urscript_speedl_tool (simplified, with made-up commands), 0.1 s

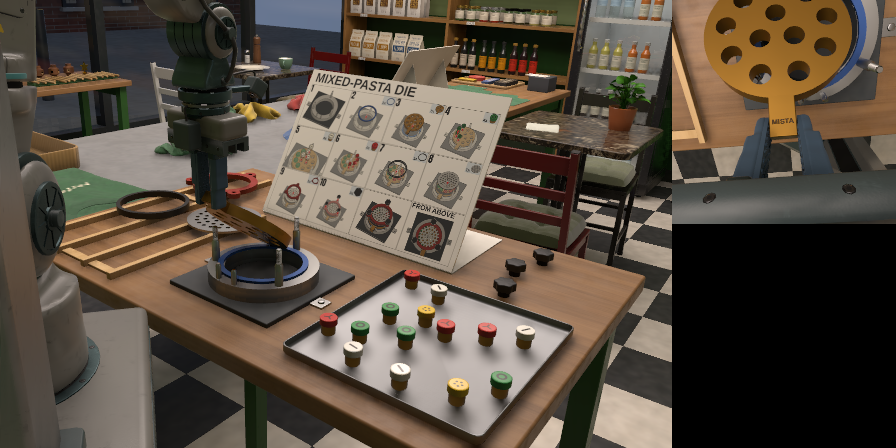R -166 292 840, 1 100 1, 79 0 -61, 22. Base. Camera 437, 1 36 93, 100 -3 0

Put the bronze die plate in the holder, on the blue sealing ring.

speedl(in_tool([-0.009, 0.034, 0.021, 0.02, 0.37, 0.00]), a=5)
rq_move(254)
set_base([0.000, 0.000, 0.00])
